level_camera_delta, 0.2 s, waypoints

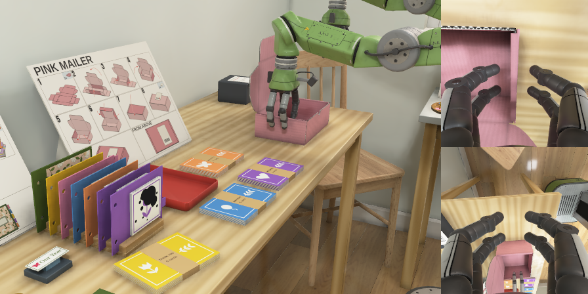R 390 319 1837, -5 99 -16, 88 -4 -48, 30, tips 19 -23 146, 18 23 147, -18 23 147, -18 -23 147. L 182 437 1435, 0 100 0, -45 0 -89, 42, tips 18 29 146, 18 -29 146, -18 -29 147, -18 29 146. Base. Camera 1278, 1 34 94, 100 -2 0

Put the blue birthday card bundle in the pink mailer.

R500498507501496501501t500500500i500500500m500500500r500500500 L509467481500500499527t500516500i500484500m500484500r500516500 B500500500
